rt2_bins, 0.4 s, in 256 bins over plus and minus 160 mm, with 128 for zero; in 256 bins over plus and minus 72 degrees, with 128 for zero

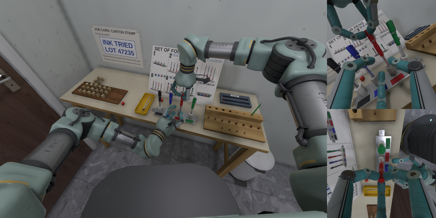R 568 -122 156, 0 0 -100, -66 76 0, 10, tips 0 -13 131, 11 6 132, -11 6 132. L 535 -91 84, 82 -57 0, -57 -82 1, 36, tips 0 26 146, 23 -13 146, -23 -13 146. Base. Camera 105 -4 594, 66 -3 -75, -5 -100 0

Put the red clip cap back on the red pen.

0 128 128 126 128 128 128 255 128 128 128 128 128 128 128 128 128 128 128 128 128 128 128 191 128 128 128 128 128 128 128 128 128 128 128 128
